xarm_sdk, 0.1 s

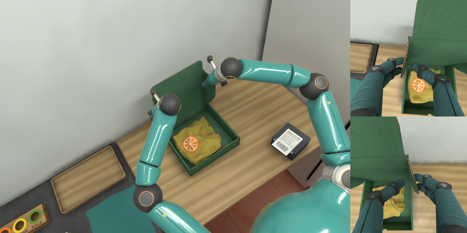R 684 -124 290, 58 0 -82, 1 -100 0, 20, tips 0 -16 145, 12 18 147, -12 23 147. L 686 127 288, 58 1 -82, 1 -100 -1, 15, tips 0 15 145, 12 -16 147, -12 -20 147. Base. Camera 53 297 1189, 52 -19 -83, -53 -83 -15
right.set_servo_cartesian([683.6, -123.7, 290.2, 179.9, -35.1, 0.5])
right.set_gripper_position(134)
right.move_thumb(0.0, -16.4, 145.2)
right.move_index(11.5, 17.6, 146.6)
right.move_middle(-11.5, 23.5, 146.5)
left.set_servo_cartesian([685.8, 126.6, 288.0, -179.4, -35.1, 0.5])
left.set_gripper_position(104)
left.move_thumb(0.0, 14.9, 145.4)
left.move_index(11.5, -15.6, 147.3)
left.move_middle(-11.5, -19.8, 146.5)
base.move(0.0, 0.0, 0.0)

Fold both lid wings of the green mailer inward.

right.set_servo_cartesian([685.2, -122.1, 289.0, 180.4, -35.4, -2.1])
right.set_gripper_position(109)
right.move_thumb(0.0, -12.4, 145.2)
right.move_index(11.5, 18.6, 146.6)
right.move_middle(-11.5, 23.2, 146.3)
left.set_servo_cartesian([686.0, 126.3, 288.2, -179.7, -35.8, 3.1])
left.set_gripper_position(73)
left.move_thumb(0.0, 9.9, 145.4)
left.move_index(11.5, -15.8, 147.0)
left.move_middle(-11.5, -19.4, 146.3)
base.move(0.1, 0.0, 0.0)
